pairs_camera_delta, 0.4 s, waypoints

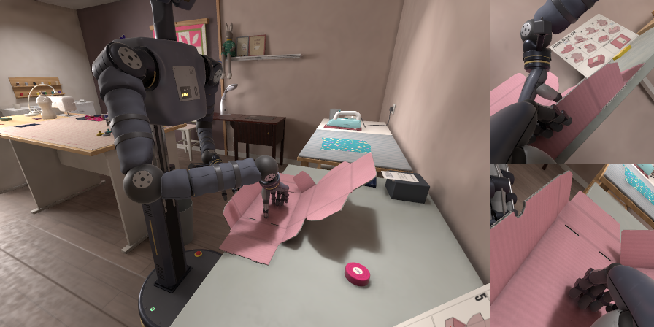R 91 157 793, 2 93 37, 43 -34 83, 71, tips 16 2 124, 21 91 125, 4 86 124, -12 90 122, -28 92 108. L -55 126 881, 35 93 -15, -47 30 83, 96, tips 15 12 123, 21 -106 124, 4 -107 125, -13 -106 122, -27 -101 104. Base. Camera 1316, -1 -93 -37

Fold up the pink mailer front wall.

R: position x=-2 y=+18 z=+4 rotation rx=-0.1 ry=+0.4 rz=+0.5 grip=-2 thumb thumb_x=-1 thumb_y=+3 thumb_z=+0 index index_x=+0 index_y=-1 index_z=+0 middle middle_x=-1 middle_y=+3 middle_z=+1 ring ring_x=+0 ring_y=+0 ring_z=+0 little little_x=+0 little_y=+0 little_z=+0 | L: position x=+42 y=-11 z=-22 rotation rx=+7.9 ry=-1.7 rz=+5.1 thumb thumb_x=+0 thumb_y=+0 thumb_z=+0 middle middle_x=+0 middle_y=+1 middle_z=+0 ring ring_x=-1 ring_y=-5 ring_z=-2 little little_x=+0 little_y=-4 little_z=-2 | base forward=+0 left=+0 turn_left=+0.1
